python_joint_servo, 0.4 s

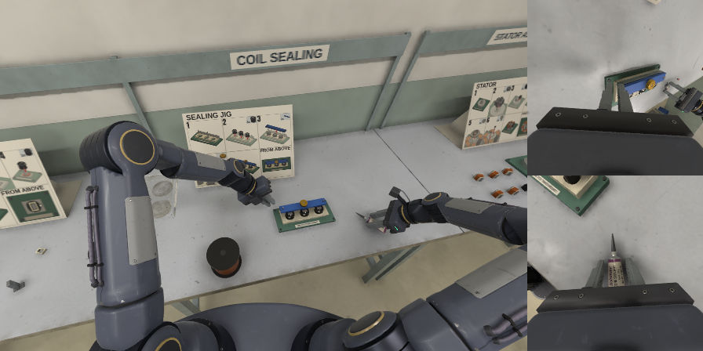R joints 59 45 25 91 1 39 -102, 464 -396 18, 29 46 -84, 84 -55 -1, 38. L joints -5 54 8 94 16 26 2, 513 -24 64, 8 -56 -82, 11 -81 57, 9. Torso joints 530. Base. Head 0 49. Camera 51 -2 741, 66 0 -75, 0 -100 0
right.servo_j([1.030, 0.791, 0.435, 1.594, 0.011, 0.675, -1.786])
right.gripper.move(0.038)
left.servo_j([-0.093, 0.945, 0.133, 1.636, 0.288, 0.456, 0.036])
left.gripper.move(0.009)
torso.move(0.530)
base.move(0.000, 0.000, 0.000)
head.move(0.000, 0.852)

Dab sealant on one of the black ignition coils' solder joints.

right.servo_j([1.030, 0.796, 0.434, 1.593, 0.011, 0.675, -1.786])
right.gripper.move(0.036)
left.gripper.move(0.010)
head.move(-0.003, 0.851)
